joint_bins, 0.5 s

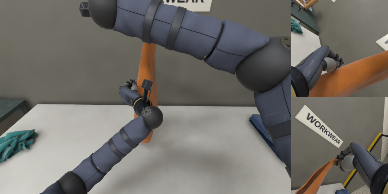R joints 116 1 -83 72 23 -105 76, 654 -19 1391, 67 -38 -64, 56 -31 77, 0, tips 18 38 124, 22 51 126, 7 47 125, -13 47 122, -28 49 109. L joints 49 1 -49 94 -48 -90 148, 674 52 1165, 99 -17 0, -17 -99 0, 0, tips 13 -51 123, 22 -50 126, 3 -46 125, -12 -47 122, -28 -49 109. Torso joints 707. Base. Head 0 33. Camera 139 0 1438, 84 0 -55, 0 -100 0

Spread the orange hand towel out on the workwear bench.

128 128 128 128 128 128 128 0 128 128 128 128 128 128 128 128 128 128 128 128 128 128 128 128 128 128 128 128 128 128 0 128 128 128 128 128 128 128 128 128 128 128 128 128 128 128 128 128 128 128 128 128
